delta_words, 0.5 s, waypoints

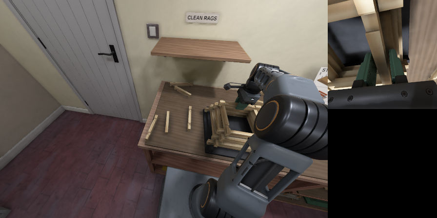R 406 421 408, 0 100 0, 20 0 98, 26. Base. Camera 1398, 0 74 67, 100 0 0

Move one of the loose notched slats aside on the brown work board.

R left 2 up 12 tipaway 1 ccw 3 open 15 B500500500
